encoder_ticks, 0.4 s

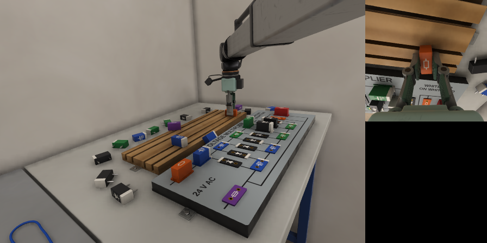R joints 51 84 247 247 0 -84 -62, 646 -739 38, 0 0 -100, 19 -98 0, 19. Torso joints 702. Base. Camera 279 -12 256, 63 -72 -30, -77 -63 -9
2629,3004,247,247,2047,1094,1342,19,702,0,0,2048

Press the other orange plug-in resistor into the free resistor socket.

2630,3010,246,246,2047,1088,1342,0,702,0,0,2048
